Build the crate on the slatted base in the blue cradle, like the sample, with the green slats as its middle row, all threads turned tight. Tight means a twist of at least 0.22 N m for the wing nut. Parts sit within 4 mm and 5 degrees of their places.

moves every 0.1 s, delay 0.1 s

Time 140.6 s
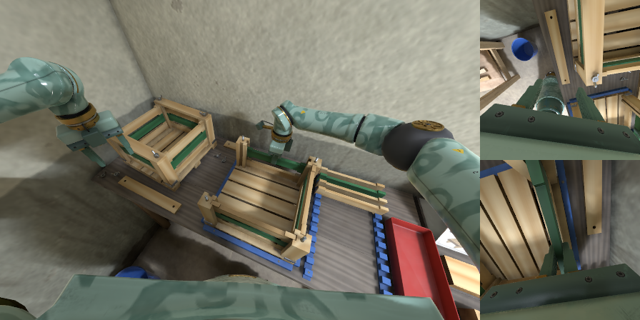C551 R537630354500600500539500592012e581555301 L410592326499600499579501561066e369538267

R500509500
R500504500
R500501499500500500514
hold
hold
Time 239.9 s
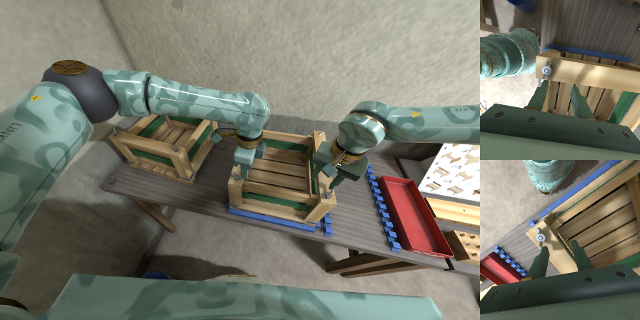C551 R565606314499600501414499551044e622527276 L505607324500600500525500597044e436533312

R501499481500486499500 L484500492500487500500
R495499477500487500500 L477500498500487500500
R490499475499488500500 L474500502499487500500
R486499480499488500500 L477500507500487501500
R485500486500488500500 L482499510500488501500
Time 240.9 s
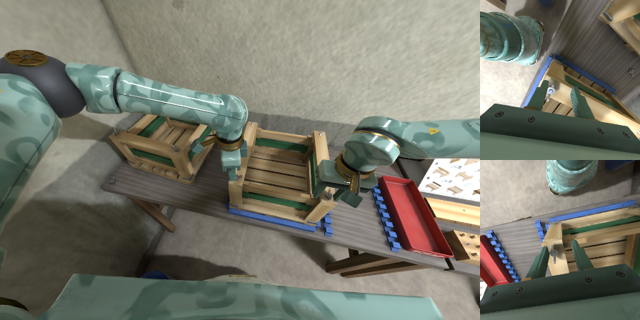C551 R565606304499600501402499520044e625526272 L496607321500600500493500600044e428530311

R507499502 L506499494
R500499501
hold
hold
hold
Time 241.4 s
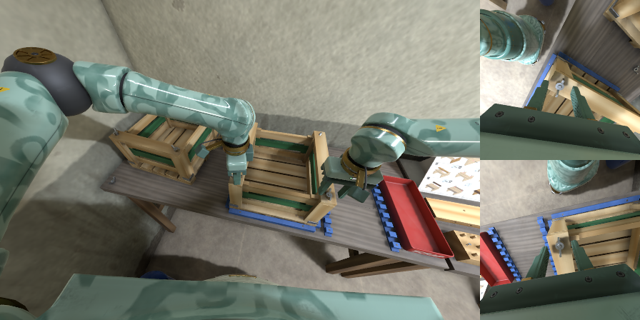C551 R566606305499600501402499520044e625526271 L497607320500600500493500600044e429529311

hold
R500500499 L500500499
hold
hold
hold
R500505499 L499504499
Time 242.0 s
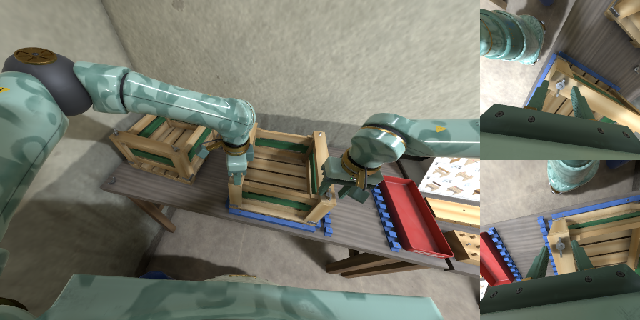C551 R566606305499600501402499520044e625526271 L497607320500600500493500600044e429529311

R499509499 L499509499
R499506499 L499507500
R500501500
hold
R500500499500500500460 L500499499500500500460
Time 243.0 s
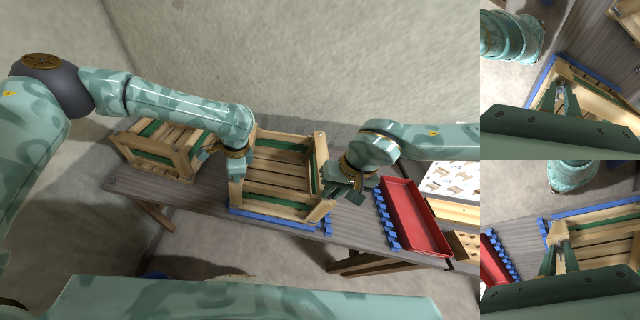C551 R566608305499600501402499521016e625527272 L497609320500600500494500600016e429531312

R500500500500537500500 L500500499500538501500
R500500500500546500500 L500500499500546501500
R500499500500547500500 L500500499500547500500
R500499500500547500500 L500500499500547500500
R500499500500547500500 L500500499500547500500
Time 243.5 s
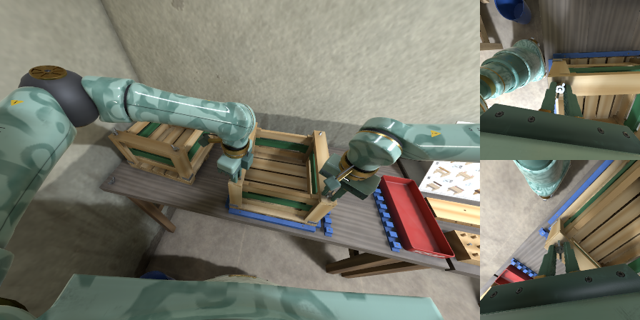C551 R566608305499600501442499581016e626530271 L497609320499600500563500578016e427537312

R500499500500547500500 L500500499499547500500
R500499500500547500500 L500500499499547500500
R500499500500547500500 L500500499500547500500
R500499500500547500500 L500500500500548500500
R499500500500547500500e501504499 L500500500500547500500
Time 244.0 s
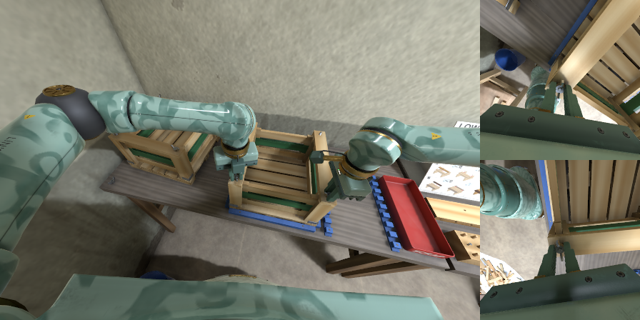C551 R566608305499600500527500596016e627534270 L497609319499600500600501500016e426544311

R499500500500547500500 L500500500500547499500
R500500500500547500500 L500500500500547499500
R500500500500544500500 L500500500500544500500
R500500500500528500500 L500500500500528500500
R500500500500511500500
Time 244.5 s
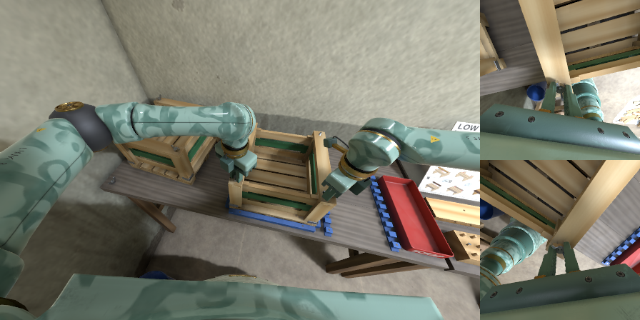C551 R566608305499600501589500546016e627538269 L497609320499600500568500426016e426551310

hold
hold
hold
L500500500500502500500
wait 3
R500500500500509500500
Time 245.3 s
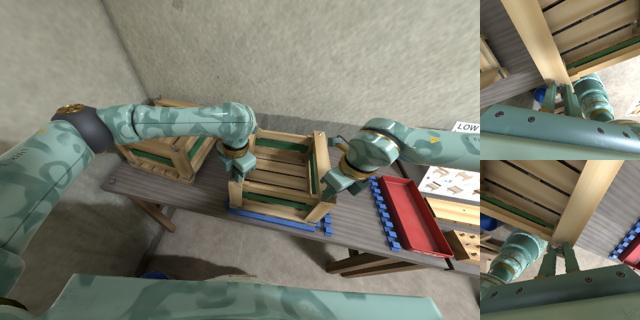C551 R566608305499600501591500542016e627538269 L497609320499600500565500424016e426551311

R500500500500516500500
R500500500500513500500
hold
hold
R499500500500503500528 L500500500500502500528
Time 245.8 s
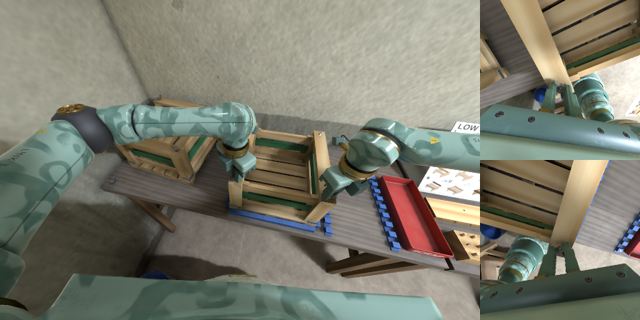C551 R566608305500600501595500530016e627538269 L497609320499600500565500424016e426551311

hold
hold
hold
hold
hold
hold
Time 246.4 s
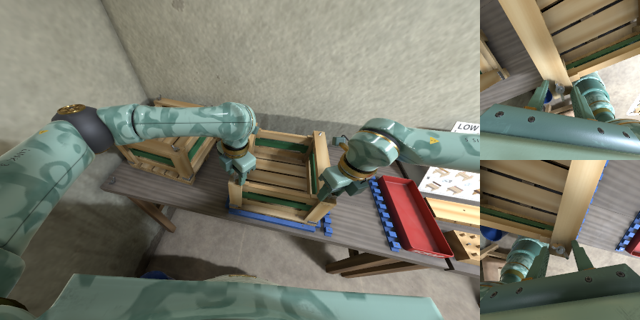C551 R566608305500600501596500528044e627538269 L497609320499600499564500423044e426551310

hold
L499500499
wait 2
L499499500
hold
R500498500 L500498500
R500492500 L500491499
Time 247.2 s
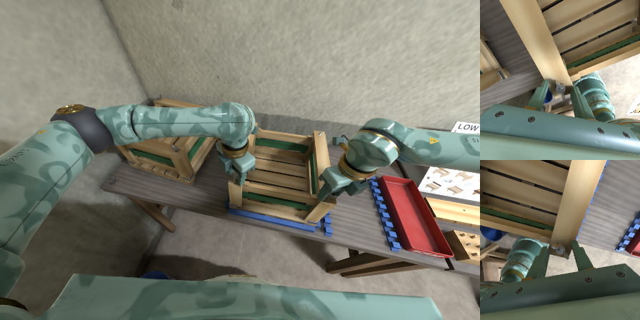C551 R566608305500600501596500528044e627538269 L497609320499600499564500423044e426551310

R501485500500501500500 L499483499500498500500
R503480500500505500500 L494479501500494500500
R506479501500511500500 L488478502500488500508
R510483503500519500500 L480484505500479500500
R514490504499526500500 L474492507500472500500
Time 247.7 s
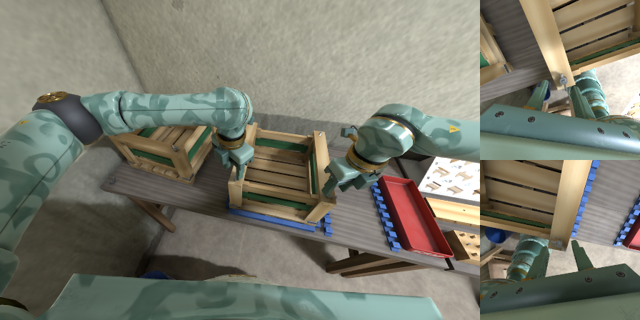C551 R568599306499600501599500516044e629535266 L493600321500600500574500433052e421542310

R516492506499531500500 L470495508500467500500
R517493506500533500500e505497490 L468495508500465500500
R518493505500533500500 L467495508500465500500
R518493505500533500500 L467495508500464500500
R518493506500533499500 L467495508500464500500
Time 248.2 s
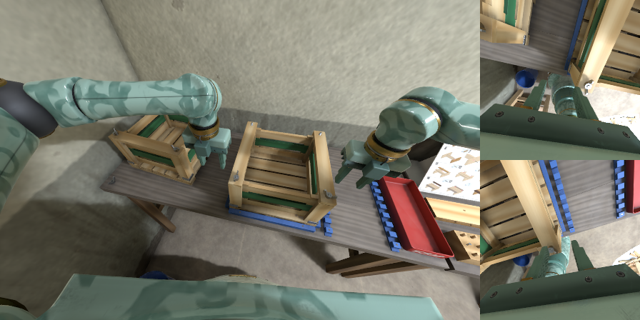C551 R577595309499600501590501456044e632535260 L476597325500600500600500491052e405536304

R518493506500532499500 L468495508499465501500
R518493505500533500500 L467495509499465501500
R518493505500533500500 L468495509500465500500
R518493505499533500500 L467496508500465500500
R518493506500533500500 L467496508500465500500
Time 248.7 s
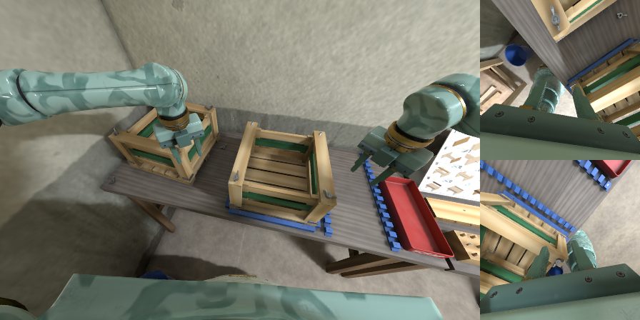C551 R588591312499600501546501411044e634535256 L458594330500600500583500556052e393531297

R518493506500533499500 L468495508500465501500
R517493506500532499500 L468495509500465501500
R517493505500531500500 L468495509500465500500
R516493505500529500500 L467496508500465500500
R511495503500522500500 L467495508500465500500
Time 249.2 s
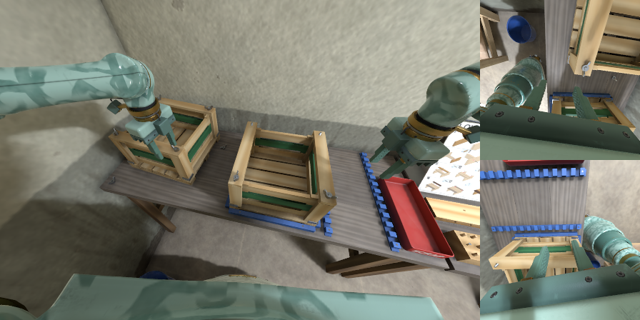C551 R598587315500600501486501401044e635536253 L440592335500600500528500596052e384528288

R507497502500514500500 L467495508500465501500
R504499501500507499500 L467495509500465501500
L468496508500465500500
L468495508500464500500
R499499499500499500500 L467495508500465500500
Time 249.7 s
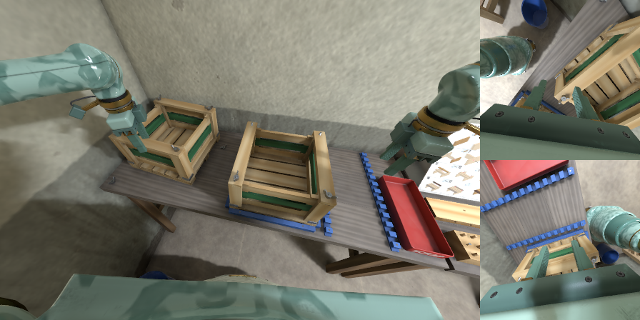C551 R600587316500600501468501405044e635536253 L422590340500600500462500592052e379527282

L468495509500466500500
L471496507500468500500
L479497505500476501500
L486498503500485501500
L493499502500493500500
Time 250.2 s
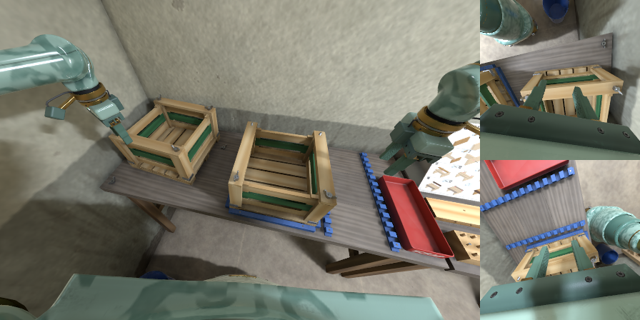C551 R600586316500600501468501405044e635536253 L407588344500600499418500558052e377526279

L498499501500498500500
hold
hold
R500500500 L500500499
R500506500e500508501 L500506499e499510501
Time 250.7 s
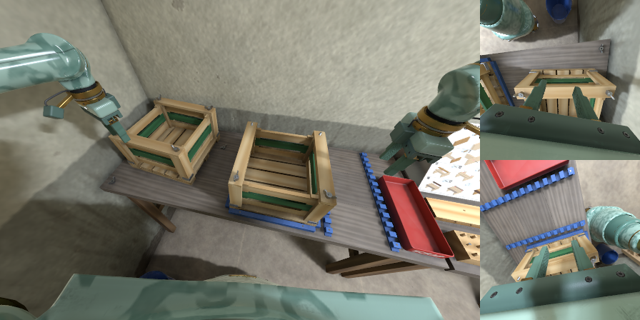C551 R600587316500600501468501405044e635536253 L406588344500600499416500555052e377526279

R500514500e501523502 L500515500e497527502
R500521500e501534502 L500522500e496538502
R500523500e501535502 L500523500e496539502
R500521500e501533502 L500521500e497536502
R500515499e501527502 L499515499e498529502
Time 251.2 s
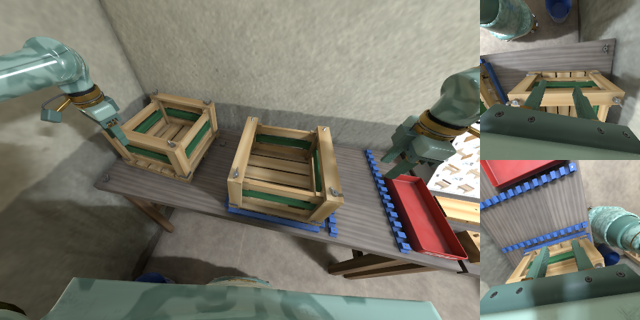C551 R600587313500600501468501405044e635541251 L406588341500600499416500555052e375534276

R500507499e500517501 Le499519502
Re500507500 L500500499
hold
R500500499
hold
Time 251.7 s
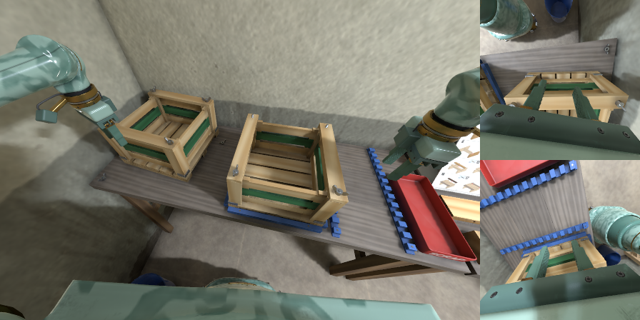C551 R600586312500600501468501405044e635543250 L406587340500600499416500555052e374536276

hold
B502500502
B505500508
B510501515
B514502520
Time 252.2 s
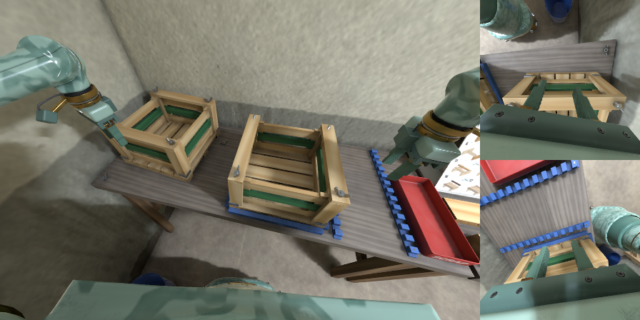C551 R600586312500600501468501405044e635543251 L406587340499600500416500555052e374536276

B518502525
B521502531
B523502534
B525503536
B526503538
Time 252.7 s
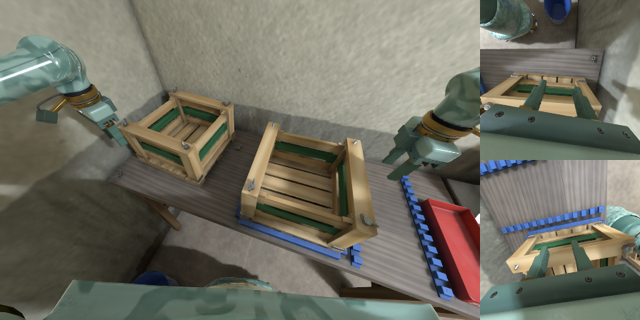C551 R600586312500600501468501405044e635543250 L406587340499600499416500555052e374536276

B526503539
B526503538
B524503536
B522503533
B520502530
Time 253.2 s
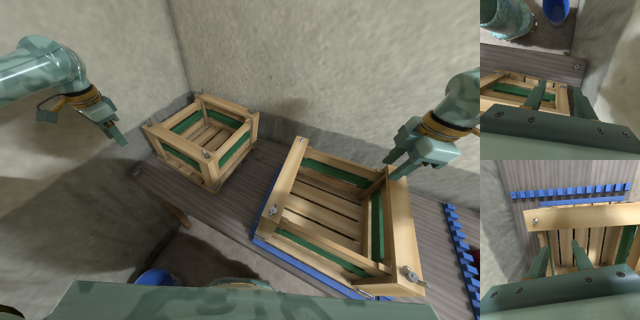C551 R600586312501600501468501405044e635543250 L406588340500600499416500555052e374536276

B517501524
B513501518
B509501513
B504501507
hold
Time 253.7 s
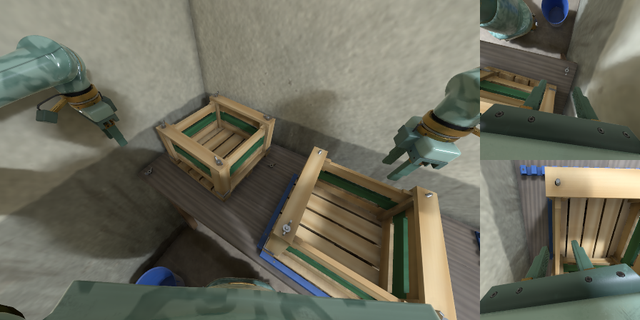C551 R600586312501600501468501405044e635543250 L406588340500600499416500555052e374536275

hold
hold
hold
hold
hold
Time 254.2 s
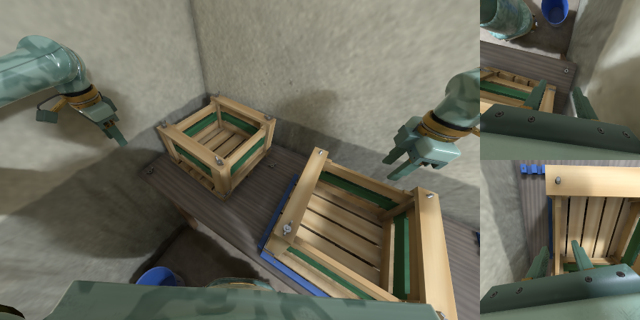C551 R600586312501600501468501405044e635543250 L406588340500600499416500555052e374536276

L500501499
R500498500500502500500 L500507501
R500496500500506500500 L500515503
R500493499500510500500 L500528505
R501491499500513500500 L500539507
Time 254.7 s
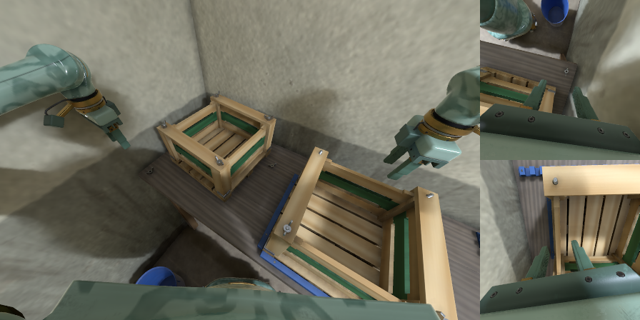C551 R600585312501600501460501408044e635543250 L406595341500600499416500555052e375539277

R501490499500515500500 L500545508
R500489499500516500500 L500547508
R500489499500516500500 L500548509
R501490500500514500500 L499548509
R501493500500510500500 L497546510
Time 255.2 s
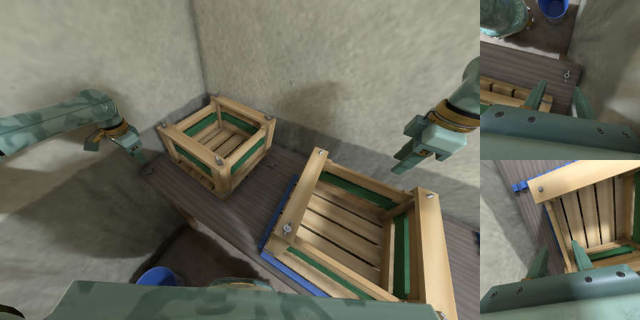C551 R601579312501600501436501424044e635542251 L406621346500600499416500555052e379550282

R500496499500507500500 L496541510
R500498499 L496530508
L496519506
L497508503
L499502501
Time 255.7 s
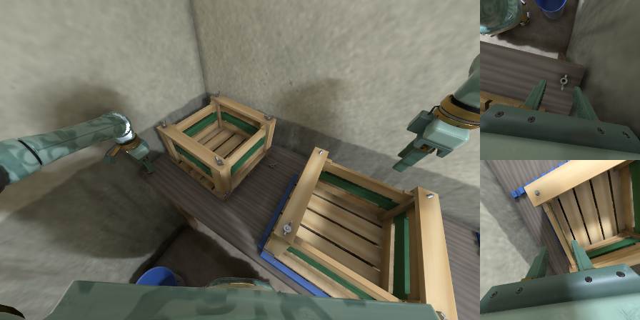C551 R601578312501600501431501428044e635542251 L404636350500600499417500555052e384557285

hold
hold
L500506499
L500512499
L501517499
L501520500
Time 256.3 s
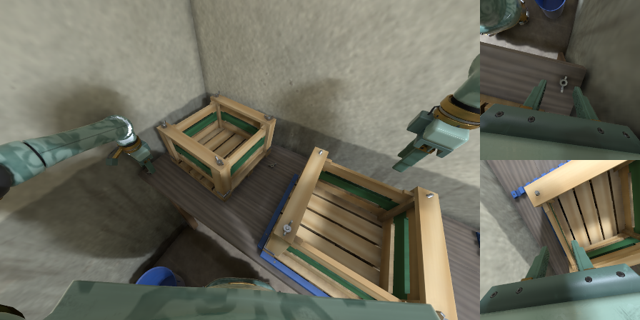C551 R601578312501600501431501428044e635542251 L404639350500600499416500555052e386559285

L500517499
L500511499
L500505500
L500501500
hold
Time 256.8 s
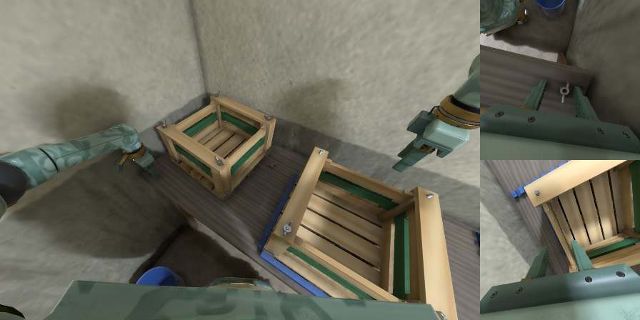C551 R601578312501600501431501428044e635542251 L404646350500600499417500555052e387562286

hold
L500500500500500500460
L500500500500500500460
L500499500500500500462
hold
hold
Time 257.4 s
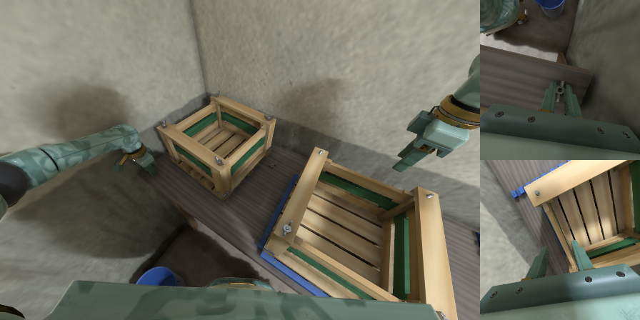C551 R601578312501600501431501428044e635542251 L404646350500600499417500555016e387562286

hold
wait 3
Re501492498
Re501487498
Re501488498 Le500498501
Re501489497
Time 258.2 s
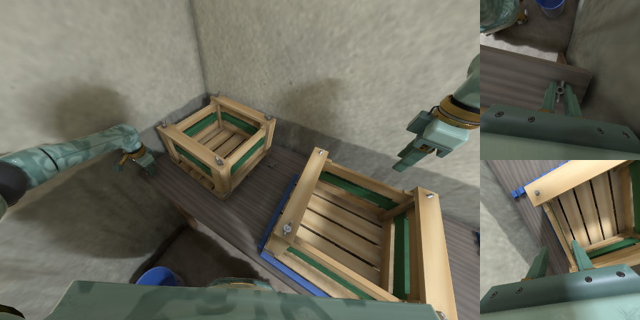C551 R601578312501600501431501428044e636538250 L404646350500600499417500555016e387562286

Re500489499
Re501489498
L500500499
hold
hold
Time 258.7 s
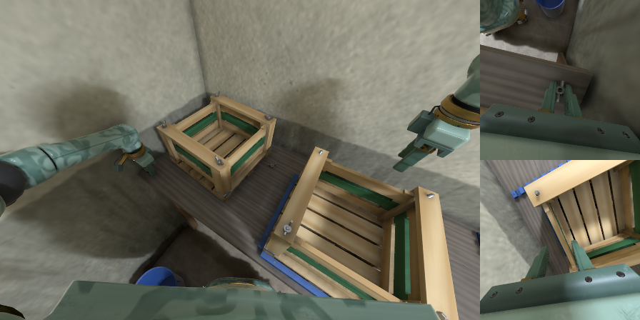C551 R601578312500600501431501428044e636533249 L404646350500600499417500555016e387562286

R494501505 L500491500
R486503511500498500500 L500481500
R475506519500496500500 L500468500
R466509525500496500500 L500457499
R461510529500495500500 L500450497500499500500
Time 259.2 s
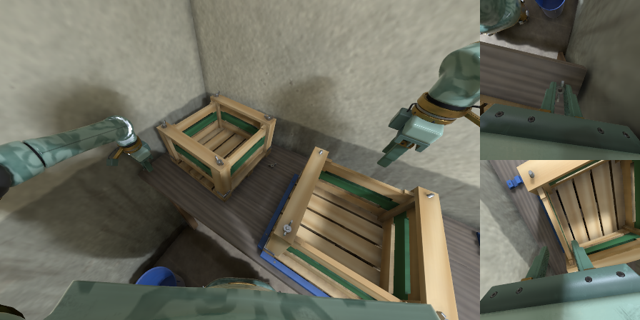C551 R590581320500600501434501425044e631534261 L404633350499600500417500555016e383556284

R459511531500494500500 L502449494500496500500e488474493
R459511531501494500500 L505451486499487500500
R458511531501494500500 L508454476499479499500
R458512531501494500500 L508457470499473499500
R459513530501494500500 L506457469498470500500
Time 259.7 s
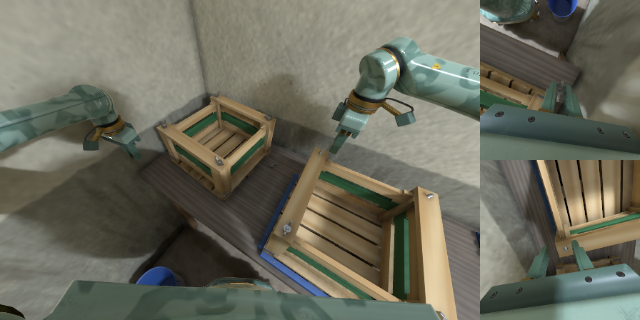C551 R568587337501600500443501418044e615536283 L407607341500600501404499528016e375543276

R461518530501494500500 L505457469498469500500
R463523529501495500500 L506457469499469499500
R464527528501495501500 L506458469499469499500
R465530526501495501500 L505461471498472500500
R467531525501495500500 L504471479498479500500
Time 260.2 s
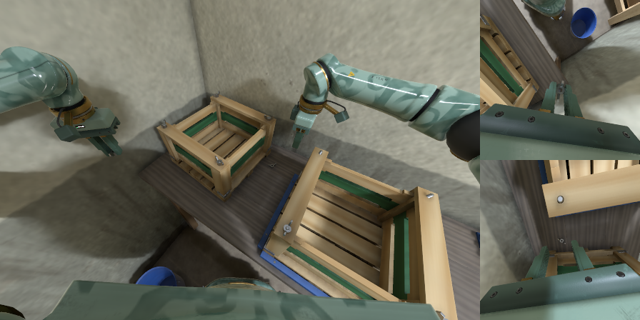C551 R547600353500600501452501412044e594543298 L410584325500600500404499472016e369534266

R470533523501496500500 L503481486499486500500
R479539516501497500500 L501491493499492500500
R490546508
R497548502 L501499499
R500546500
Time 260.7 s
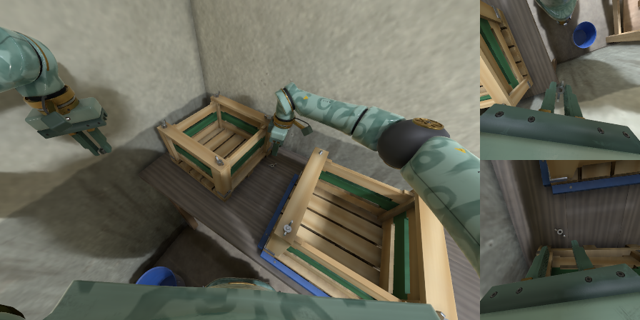C551 R538623361501600501456501410044e577555301 L410579321500600498409499459016e368533264

R501536500
R501523500
R500511500
R500503499
hold
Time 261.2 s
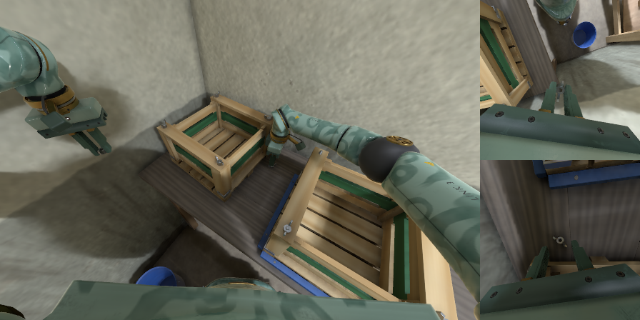C551 R538635361501600501456502410044e574562300 L410579321500600498409499460016e368533264

hold
hold
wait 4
R500505500
R500512500
R500518499
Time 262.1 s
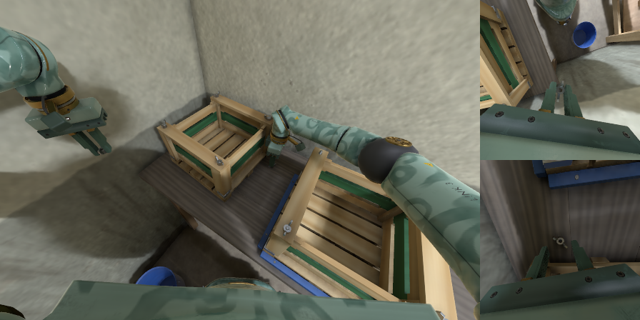C551 R538637361501600501456502410044e573563300 L410579321500600498409499460016e368533264

R500520499500500501500
R500516500
R500511500500500500500
R500505500
hold
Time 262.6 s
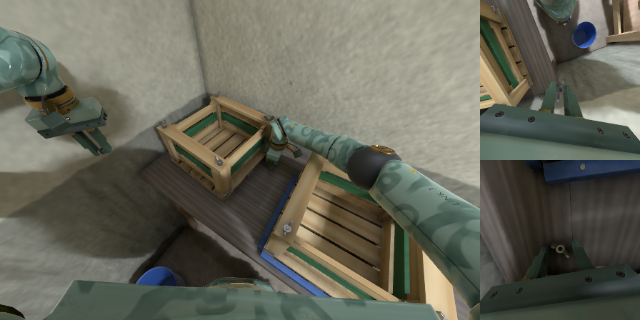C551 R538645361500600501456501410044e569567299 L410579321500600498409499460016e368533264

hold
R501500499500500500460
R501500499500500500460
R500500499500500500473
hold
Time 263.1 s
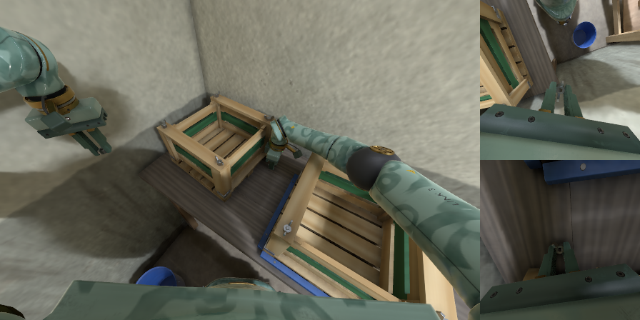C551 R538645361500600501456501410015e569567299 L410579321500600498409499460016e368533264

hold
R500499500
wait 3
R500491500 L507500502501502500500
R500481500 L515500506501504500500
R501469500 L527501510500507500500
R501458500 L537503514500510500500
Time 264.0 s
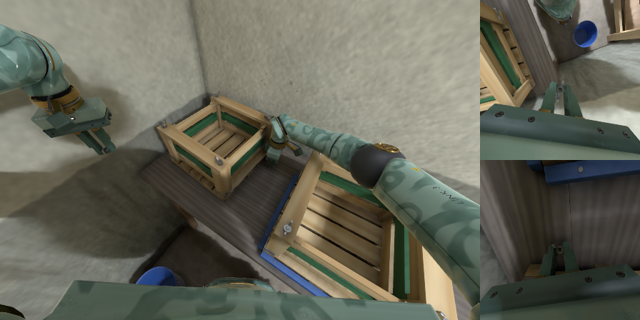C551 R538639361500600501456501410015e573563300 L415580323500600499407499464016e371532270

R501451500 L543503516500512500500
R501449499 L545503516501512499500
R501451498499498500500 L546503517501512499500
R503456497499494500500 L546503517501513499500
R507468495500486500500 L546503518501513500500
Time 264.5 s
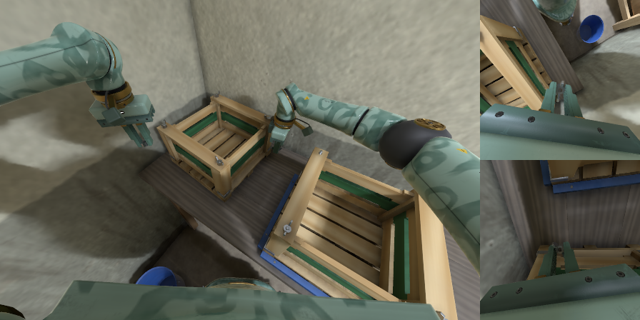C551 R538613360500600501458501409015e581548302 L439582332500600499401499486016e385531289

R512478492500478500500 L546503518501513500500
R515482488500471500500 L546503517500513499500
R516482486500467500500 L546503517501512499500
R517483486499466500500 L545503517501512500500
R517482487499465500500 L546503517501513500500
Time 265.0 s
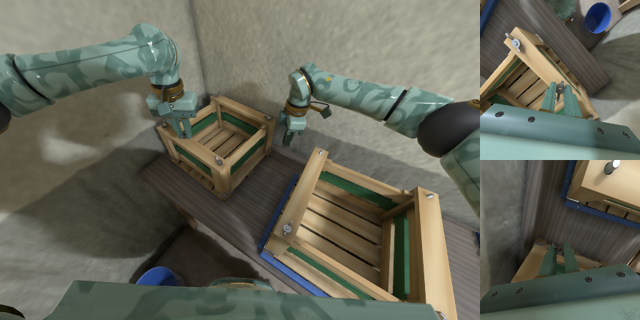C551 R546601355500600501507501400015e593540298 L464584342500600499400500510016e407532304

R518483487500465500500 L546503518501513500500
R518483486500465500500 L545503518501512499500
R517483486500465500500 L543503517501512499500
R517484487500466500500 L539503515501511500500
R517485487500465500500 L530502511501508500500
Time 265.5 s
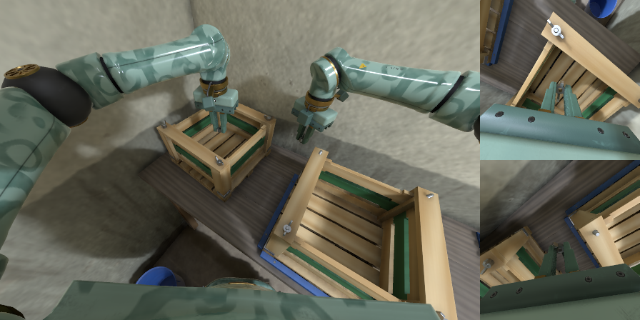C551 R555592348500600502568501427015e604532292 L489586352499600499406500533016e432535311

R517487486499465500500 L519501507501505500500
R516489486499467499500 L508500503
R514491488500470499500 L501499501501501499500
R511493491500477500500 L499499500
R507496494500485500500
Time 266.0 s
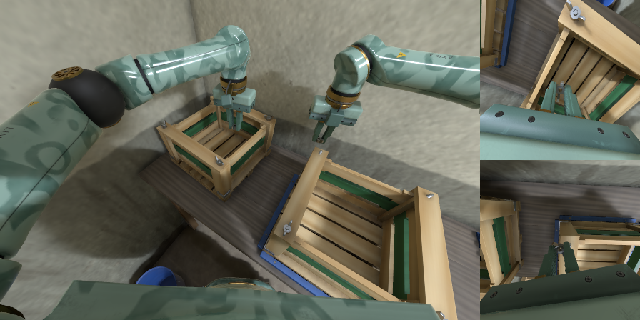C551 R564586341500600501598500479015e611527286 L496587355500600500408500540016e438536312

R504498497500492500500
hold
hold
hold
B499498496
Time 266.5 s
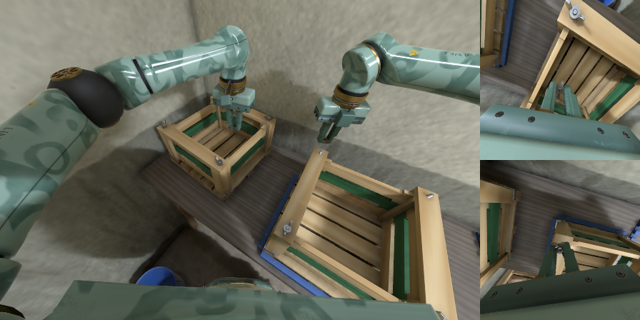C551 R565585340500600501599500489015e612526285 L496587355500600500408500540016e438536312

B498493484
B495485467
L503499498500500501500 B493479452
L504499498 B491474442
B490472437
